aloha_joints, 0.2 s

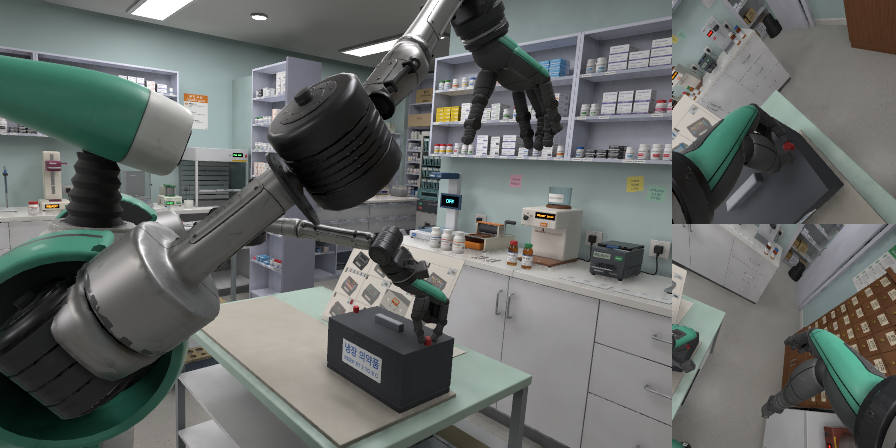R joints 134 17 -81 45 -95 99 -152, 568 -135 556, 0 0 -100, 100 0 0, 96, tips 15 -12 123, 21 106 124, 4 106 125, -13 107 122, -28 104 102. L joints 99 32 -96 83 64 -65 59, 632 100 157, 0 0 -100, -100 -1 0, 6, tips 15 -32 125, 16 -62 126, 7 -44 68, -10 -41 59, -21 -40 54. Torso joints 286. Base. Camera 96 -665 523, 38 91 -15, 93 -38 4
[1.736, 0.551, -1.673, 1.443, 1.109, -1.142, 1.025, 0.06, 0.015, -0.032, 0.125, 0.016, -0.062, 0.126, 0.007, -0.044, 0.068, -0.010, -0.041, 0.059, -0.021, -0.040, 0.054, 2.344, 0.293, -1.415, 0.787, -1.656, 1.724, -2.651, 1.00, 0.015, -0.012, 0.123, 0.021, 0.106, 0.124, 0.004, 0.106, 0.125, -0.013, 0.107, 0.122, -0.028, 0.104, 0.102, 0.286, 0.000, 0.000, 0.000]

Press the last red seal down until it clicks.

[1.737, 0.553, -1.673, 1.444, 1.110, -1.144, 1.024, 0.11, 0.015, -0.030, 0.125, 0.016, -0.064, 0.126, 0.007, -0.044, 0.069, -0.010, -0.041, 0.060, -0.021, -0.040, 0.054, 2.344, 0.293, -1.415, 0.788, -1.656, 1.725, -2.651, 1.00, 0.015, -0.012, 0.123, 0.021, 0.106, 0.124, 0.004, 0.106, 0.125, -0.013, 0.107, 0.122, -0.028, 0.104, 0.102, 0.286, 0.000, 0.000, 0.000]
